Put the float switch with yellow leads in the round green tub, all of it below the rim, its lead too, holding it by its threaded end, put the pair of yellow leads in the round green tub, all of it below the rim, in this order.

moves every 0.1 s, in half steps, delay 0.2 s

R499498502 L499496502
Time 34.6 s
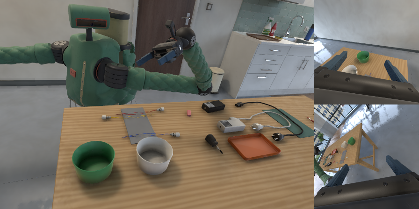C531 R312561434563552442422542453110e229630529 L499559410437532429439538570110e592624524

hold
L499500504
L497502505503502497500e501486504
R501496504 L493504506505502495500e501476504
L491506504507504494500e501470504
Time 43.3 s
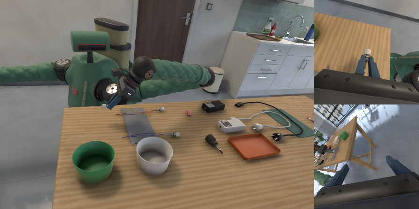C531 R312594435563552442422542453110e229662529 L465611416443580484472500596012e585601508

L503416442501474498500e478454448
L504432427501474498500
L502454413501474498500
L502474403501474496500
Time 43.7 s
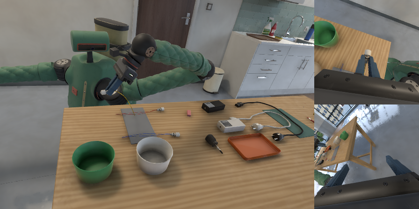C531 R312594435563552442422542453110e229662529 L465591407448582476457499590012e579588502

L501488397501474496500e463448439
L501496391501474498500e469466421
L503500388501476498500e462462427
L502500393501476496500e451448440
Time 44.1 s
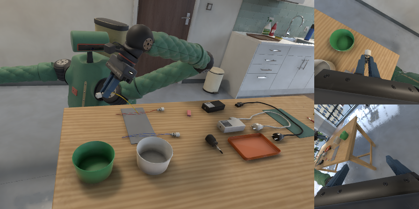C531 R312594435563552442422542453110e229662529 L466584387456584469441499581012e571575493

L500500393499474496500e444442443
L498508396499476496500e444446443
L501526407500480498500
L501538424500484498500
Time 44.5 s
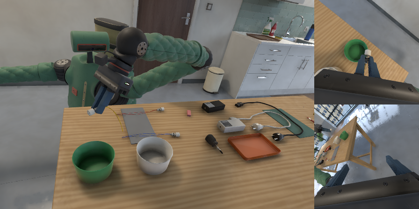C531 R312594435563552442422542453110e229662529 L466585364464586464428499569012e563566480

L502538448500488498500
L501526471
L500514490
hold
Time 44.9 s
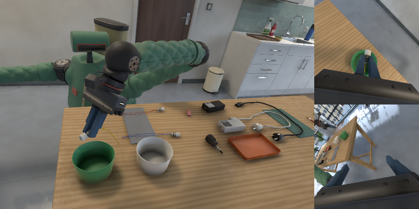C531 R312594434563552442422542453110e229662529 L466592347470587460420499560012e555560471

hold
hold
hold
L500496502
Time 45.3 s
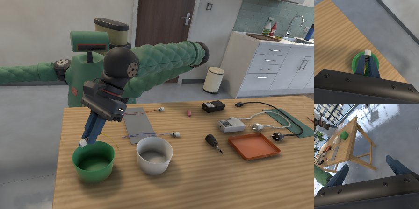C531 R312594435563552442422542453110e229662529 L466594345470587460420500559012e555560470

hold
hold
hold
L499508504
L499522504
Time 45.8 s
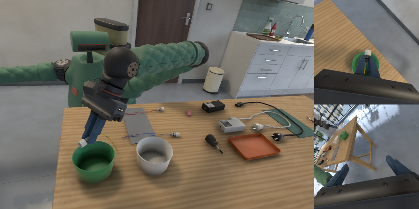C531 R312594435563552442422542453110e229662529 L466594345470587460420500559012e555560470

L500544502
L501562504500498500500
L501576506
L502580510
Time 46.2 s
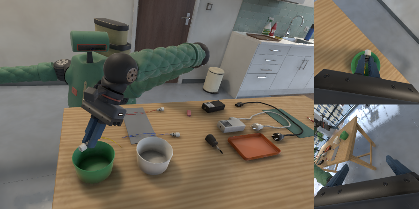C531 R312594435563552442422542453110e229662529 L466599345470587460420500559012e556562470

L504578509e506512492
L507570511e504508493
L504554509
L502540508
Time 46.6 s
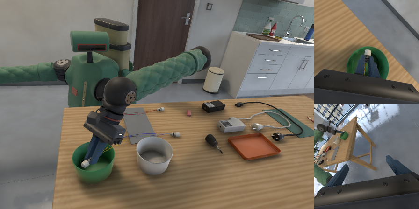C531 R312594435563552442422542453110e229662529 L467617346470587460419500559012e559565470

L501522504
L500510502500500500510
hold
hold
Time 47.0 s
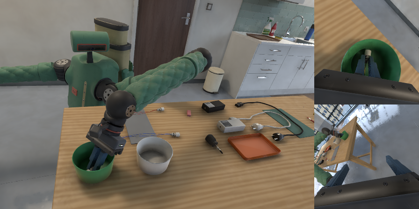C531 R312594435563552442422542453110e229662529 L467626347470586460419500559012e560567469

hold
hold
hold
L501486506
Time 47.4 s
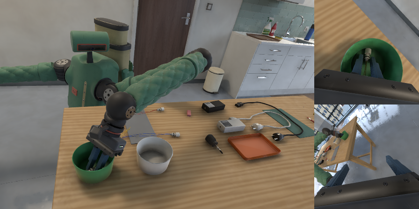C531 R312594435563552442422542453110e229662529 L467627347470587460419500559022e560567469

L504472509
L508452515
L511436522498500500503
L519428530498498500500
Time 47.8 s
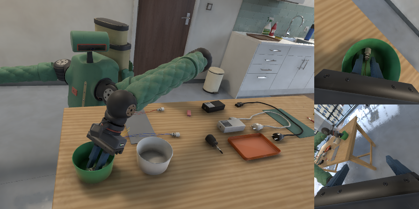C531 R312594434563552442422542453110e229662529 L468625347470587460419500559022e560567470

L526430539498494500514
L537438551496488501500e523516548
L545450561494484501514e536532557
L551460568495482503500e543546560
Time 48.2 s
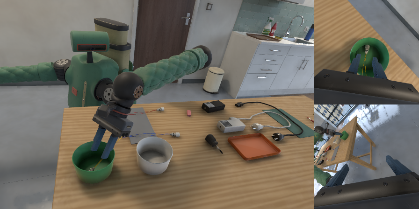C531 R312594435563552442422542453110e229662529 L472611353471586458418500557038e562565479

L552460572495480503514e544554557
L549464571495482503500e548566546
L546468563494482501500e535552543
L531478546496488501500e516526535
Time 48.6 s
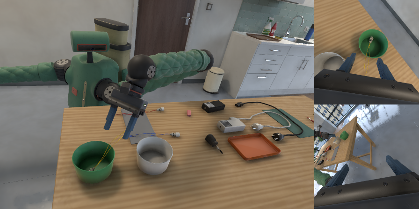C531 R312594435563552442422542453110e229662529 L482602367475583451411500546066e571575493

L519484530498492500500e511520514
L510490516e510516498
Le502506491
hold
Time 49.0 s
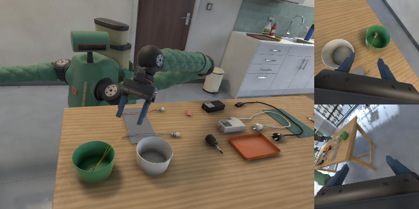C531 R312594435563552442422542453110e229662529 L489597377479581446407500537066e577584502

hold
hold
hold
L497506505501496504500
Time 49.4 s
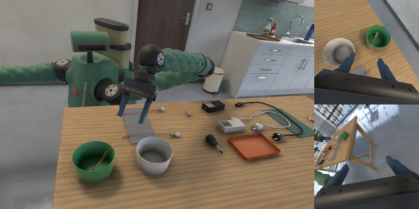C531 R312594434563552442422542453110e229662529 L490597377479581446407500537066e578585502

L493516506500492510489
L487530507500486518500
L485540508501480522481
L483548508502478524500
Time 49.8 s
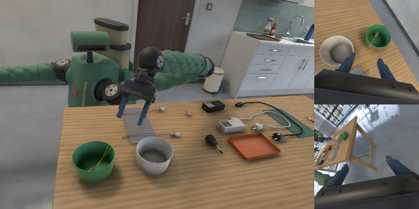C531 R312594435563552442422542453110e229662529 L489600378477581445406496533056e578586503

L483550508502480524500
L487548505500486518500
L492544502500492510500
L494534499
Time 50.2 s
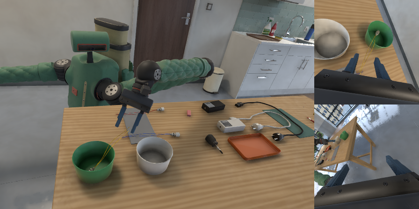C531 R312594435563552442422542453110e229662529 L486611379472577443404478518046e579588507

L496522499
L499508502
hold
hold
